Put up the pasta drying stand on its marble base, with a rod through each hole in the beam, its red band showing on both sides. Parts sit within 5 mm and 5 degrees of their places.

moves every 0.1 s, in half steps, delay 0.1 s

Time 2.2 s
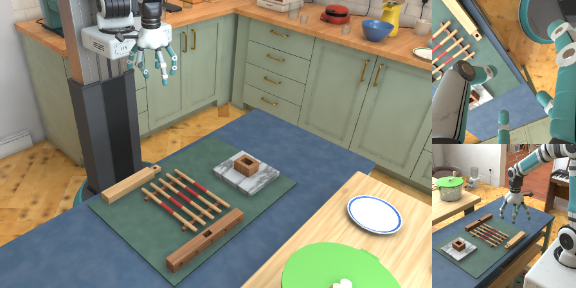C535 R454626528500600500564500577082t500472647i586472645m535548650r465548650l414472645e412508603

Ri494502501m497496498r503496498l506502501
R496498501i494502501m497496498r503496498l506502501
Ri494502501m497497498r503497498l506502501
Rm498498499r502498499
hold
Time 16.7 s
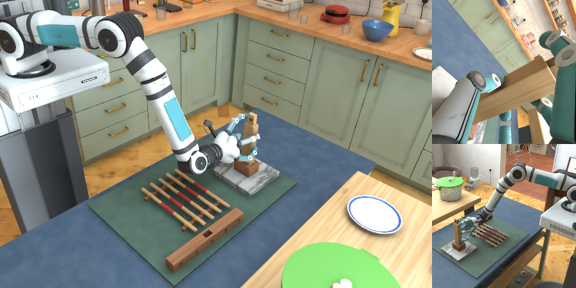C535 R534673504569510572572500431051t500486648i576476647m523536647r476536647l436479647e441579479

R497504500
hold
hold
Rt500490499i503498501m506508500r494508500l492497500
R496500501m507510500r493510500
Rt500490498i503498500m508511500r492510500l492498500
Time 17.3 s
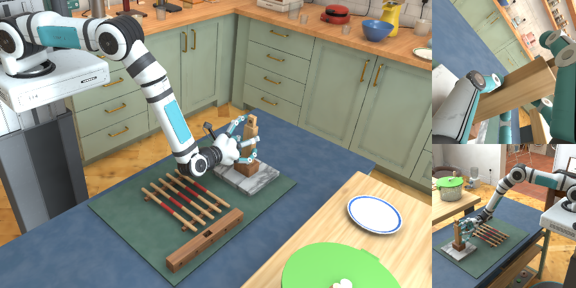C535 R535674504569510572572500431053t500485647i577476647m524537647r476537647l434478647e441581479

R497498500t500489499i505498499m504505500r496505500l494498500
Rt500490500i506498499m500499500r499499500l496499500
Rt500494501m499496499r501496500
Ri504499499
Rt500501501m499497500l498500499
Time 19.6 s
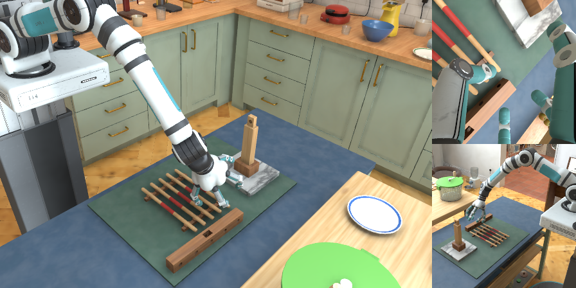C535 R512683448532587537573502432073t500469647i586472646m530541647r470542647l424475646e428560467

R474526405461500532500
R479524428464500529500
R486522451471502524500
R494520475480500517500
R496516491487500510500
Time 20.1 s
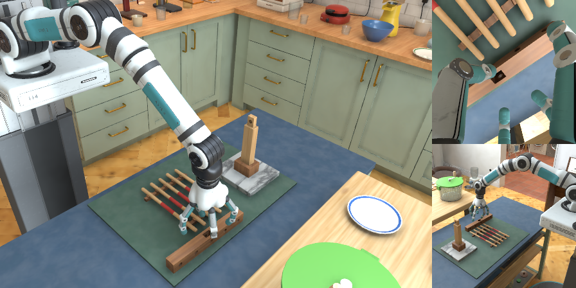C535 R506690426507599508572500431073t500469647i586472646m530541647r470542647l424475646e432569466

R496508498494500505500
hold
hold
R498498501
Rm493491500r506491500l499500502
Rr506491501
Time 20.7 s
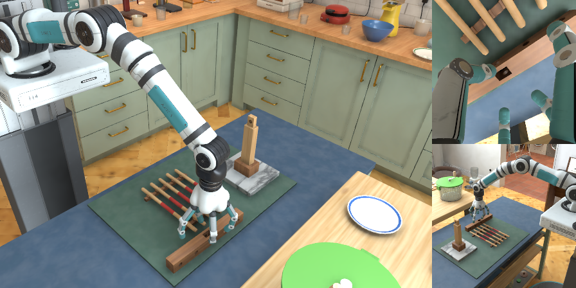C535 R505693423500600500572500431073t500469647i586472646m530541647r470542647l424475646e433572467

Rm493491500r506491500l498499501
Rm494491500r506491500l495498500
Rl494498499
Rl494498499
Rl495498499
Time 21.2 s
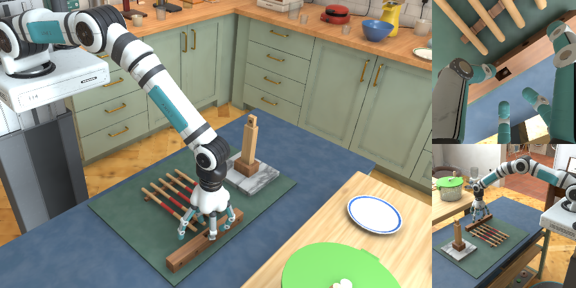C535 R505693423500600500572500431052t500469647i586472646m521528647r479529647l418473647e433572467

Rr501499500
hold
hold
R494512502500502500500
R492526503
R494532502
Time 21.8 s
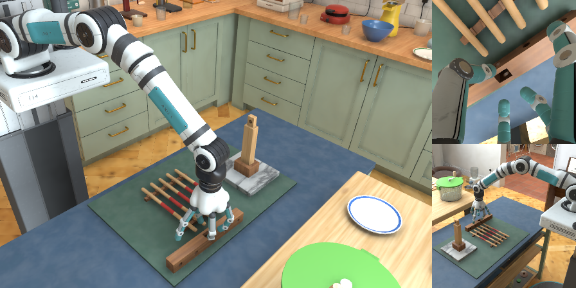C535 R505695423500600500572500430049t500469647i586472646m519526647r481527647l413472646e433573467

R497530500
R497526500
R496520501
R497510500
hold
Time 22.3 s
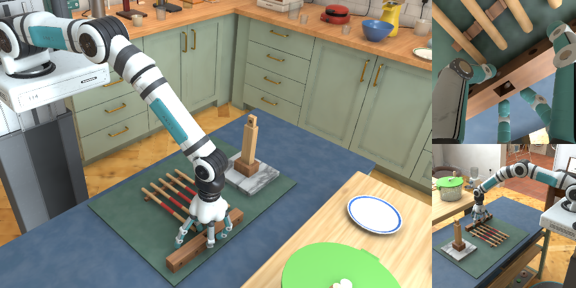C535 R505702423500600500572500430049t500469647i586472646m519526647r481527647l413472646e434578466

hold
hold
Rt500508500i496501501m495494501r504494501l502501500
hold
Ri496501501m494493500r505493500l502501500
Ri496502500m494492498r505493499l504501500
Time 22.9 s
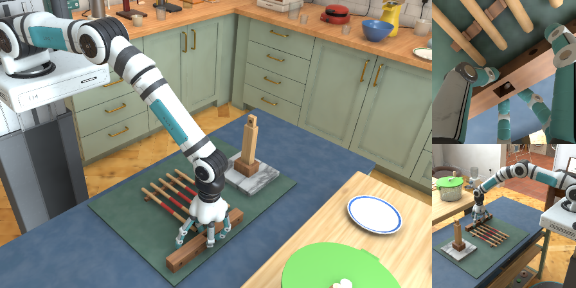C535 R505703423500600500572500430037t500476647i583473647m516522648r484523648l415472647e434579466

Rt500503499i496502500m493490496r506491497
Rt500505498i496502500r507490496l505502501
Rt500507497i494502500r507489495l506502501
Rt500509495i493503501m496492497r507488494l506503501
Rt500511494i492504501r507487493l504503500
Rt500513493i491505501r507486492l500502500
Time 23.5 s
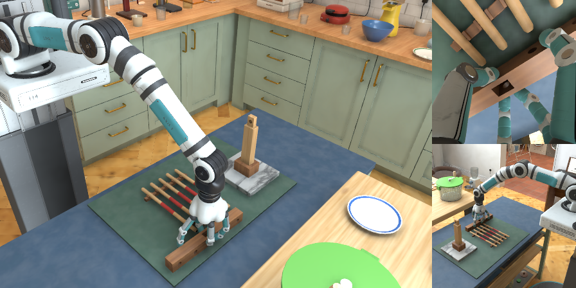C535 R505703423500600500572500430031t500475647i576474647m512519648r488519648l422474647e434579466

hold
hold
R497480500
R500458503500498500500
R502432513500486500500
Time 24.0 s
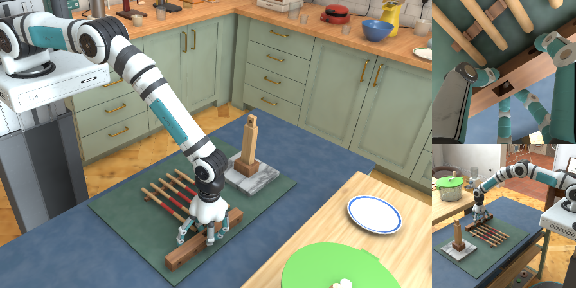C535 R505702423500600500572500430030t500476646i570476647m512519648r488519648l422474647e434578466

R509414528500470500500
R518408551500460500500
R528410571500454500500
R534416582500454500500
R535420586500454500500
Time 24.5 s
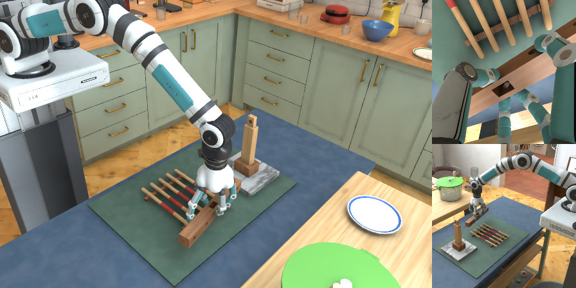C535 R508682432500600500586500450030t500476646i569476647m512520648r488519648l422474647e433561474

R533424588501456502500
R534426589501456502500
R536428591500456500500
R537428592500456500500
R537430592500456500500
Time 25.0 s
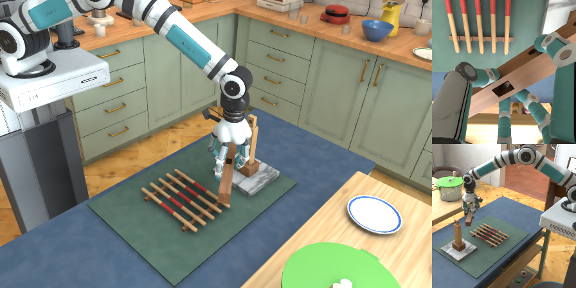C535 R520660459500600499600500496030t500477646i569476647m512520648r488519648l422474647e433550488

R537432592502456499500
R540432593503454500500
R538438594501454502500
R536446591500454500500
R532454583500454500500
